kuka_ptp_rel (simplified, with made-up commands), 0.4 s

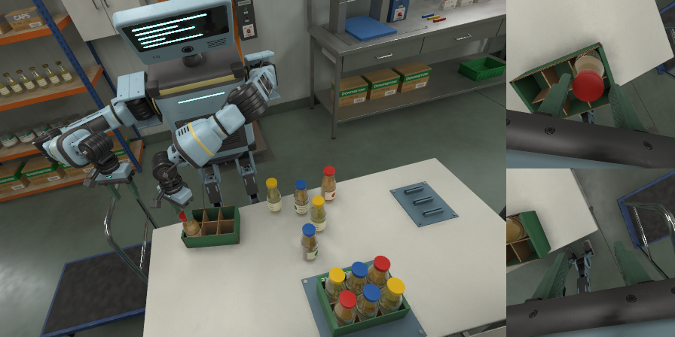R joints 84 73 -60 132 89 -100 69, 345 -324 238, 9 -1 -100, -20 -98 -1, 60. L joints 118 -13 -113 73 110 -66 37, 426 -144 172, 7 -5 -100, -69 -72 -1, 51. Torso joints 498. Base. Camera 1046 101 878, -73 2 -68, 17 97 -15

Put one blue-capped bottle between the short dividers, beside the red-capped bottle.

R: PTP_REL {A1 0.02, A2 -0.07, A3 -0.01, A4 -0.03, A5 -0.01, A6 -0.04, A7 0.03}
L: PTP_REL {A1 2.35, A2 1.62, A3 1.80, A4 0.94, A5 1.36, A6 -2.06, A7 -0.28}
